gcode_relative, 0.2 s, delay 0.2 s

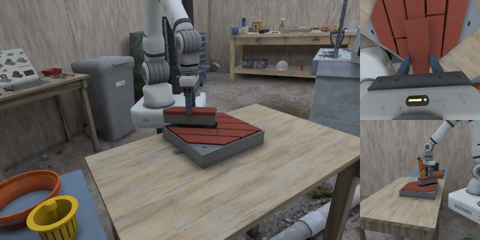R 360 204 123, -1 -1 -100, 100 -6 -1, 50. Base. Camera 1146 319 416, -90 -18 -39, -17 98 -7

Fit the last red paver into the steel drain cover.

G91 G1 X-0.2 Y0.2 Z-19.9 A0.0 B0.0 C0.0 S37.8
